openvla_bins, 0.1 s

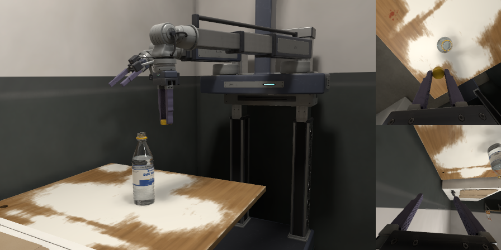R -267 -158 1217, -60 66 -46, 66 9 -74, 80. L -63 -17 932, 2 99 14, -51 -11 85, 31. Camera 1129, -2 -99 -14

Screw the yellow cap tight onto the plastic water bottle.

128 128 128 128 128 128 255 116 128 127 128 130 128 80
